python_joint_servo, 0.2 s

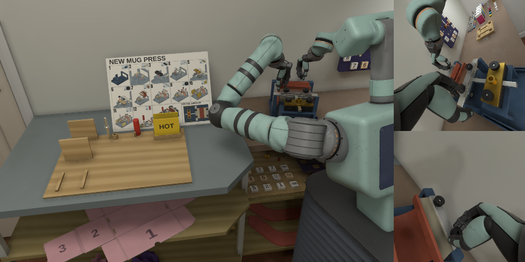R joints 134 64 -104 105 -124 77 -121, 616 -150 136, 0 0 -100, 99 -14 0, 16, tips 12 25 104, 17 53 105, 3 54 105. L joints 87 42 -27 111 119 -116 53, 504 39 175, 0 1 -100, -45 89 0, 33, tips 13 -17 104, 18 -63 106, 3 -62 105. Torso joints 111. Base. Camera -401 745 688, 78 -30 -54, -38 -93 -3
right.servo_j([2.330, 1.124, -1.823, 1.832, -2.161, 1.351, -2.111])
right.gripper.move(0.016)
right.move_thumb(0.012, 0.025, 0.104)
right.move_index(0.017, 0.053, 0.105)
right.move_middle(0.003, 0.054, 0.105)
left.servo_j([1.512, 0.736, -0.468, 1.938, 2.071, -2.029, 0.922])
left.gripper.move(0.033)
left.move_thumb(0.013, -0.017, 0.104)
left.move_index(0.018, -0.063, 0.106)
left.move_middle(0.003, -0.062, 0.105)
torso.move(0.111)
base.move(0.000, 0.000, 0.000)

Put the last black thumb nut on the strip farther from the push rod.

right.servo_j([2.344, 1.078, -1.844, 1.809, -2.190, 1.436, -2.012])
right.gripper.move(0.001)
right.move_thumb(0.013, 0.037, 0.100)
right.move_index(0.017, 0.047, 0.104)
right.move_middle(0.004, 0.049, 0.103)
left.servo_j([1.511, 0.735, -0.467, 1.936, 2.071, -2.029, 0.920])
left.move_index(0.018, -0.063, 0.105)
left.move_middle(0.003, -0.063, 0.106)
